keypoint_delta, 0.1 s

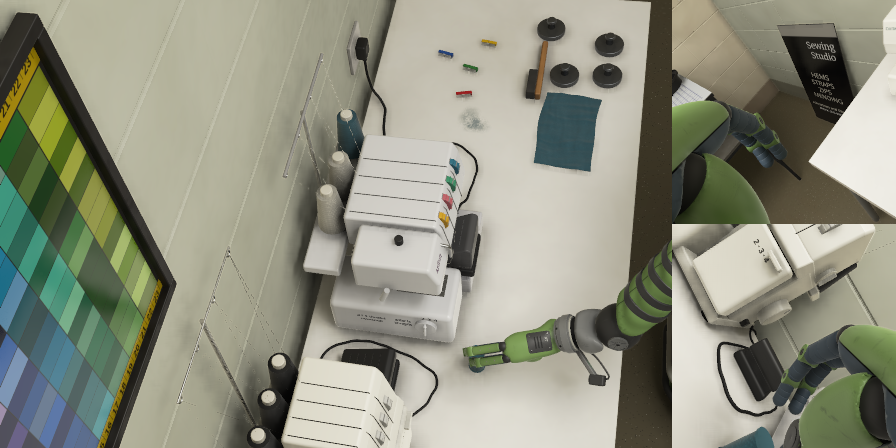R 69 1673 829, -48 80 36, -87 -39 -29, 68, tips 15 0 145, 23 82 144, 6 83 143. L 377 1282 604, 0 100 0, 66 0 75, 118, tips 15 27 141, 23 -110 144, 6 -110 144. Camera 1751, -11 82 56, 99 13 0

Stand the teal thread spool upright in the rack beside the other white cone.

R499502500503501501495497498t500500500i500500500m500500500 L500500500
